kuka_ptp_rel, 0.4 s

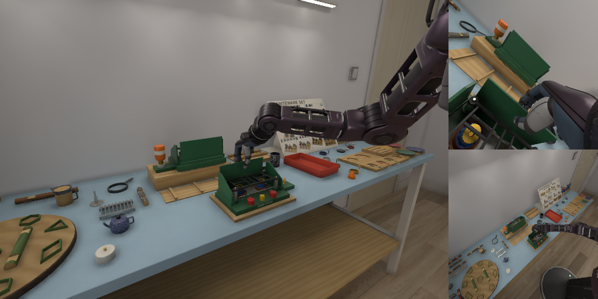R joints 17 42 -26 100 12 -71 54, 513 -297 99, 7 -4 -100, 91 -41 7, 11, tips 13 27 104, 20 51 105, 6 52 105, -8 36 49, -19 34 44. Torso joints 752. Base. Camera 169 280 355, 56 -77 -29, -81 -58 -1

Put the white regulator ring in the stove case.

PTP_REL {A1 0.46, A2 0.41, A3 0.32, A4 1.18, A5 0.70, A6 -1.39, A7 -0.25}
GRIP(25.9)
SET_thumb({thumb_x -0.1, thumb_y -5.2, thumb_z -0.3})
SET_index({index_x 0.0, index_y 5.1, index_z -0.3})
SET_middle({middle_x 0.1, middle_y 5.3, middle_z -0.3})
SET_ring({ring_x 0.0, ring_y -2.1, ring_z 4.5})
SET_little({little_x 0.0, little_y 0.4, little_z 2.6})
